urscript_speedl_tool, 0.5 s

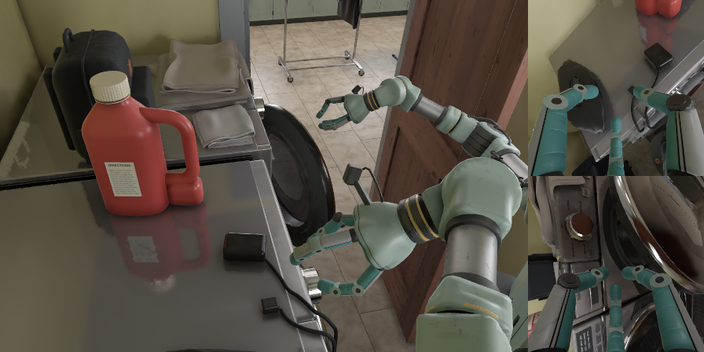R 187 706 1138, -81 55 20, 42 79 -44, 22, tips 0 -20 147, 17 9 147, -17 9 147. L 73 486 398, -76 64 11, 15 0 99, 59, tips 0 37 147, 32 -19 147, -32 -19 146. Camera 1963, 0 63 77, 100 0 0

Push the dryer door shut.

speedl(in_tool([0.170, 0.175, 0.038, -0.04, 0.20, -0.47]), a=5) # right
rq_move(190) # right
set_thumb([0.000, -0.013, 0.000]) # right
set_index([0.010, 0.006, 0.000]) # right
set_middle([-0.010, 0.006, 0.000]) # right
speedl(in_tool([0.001, -0.002, 0.000, 0.00, 0.00, 0.00]), a=5) # left
rq_move(150) # left
set_thumb([0.000, 0.000, 0.000]) # left
set_index([0.000, 0.000, 0.000]) # left
set_middle([0.000, 0.000, 0.000]) # left
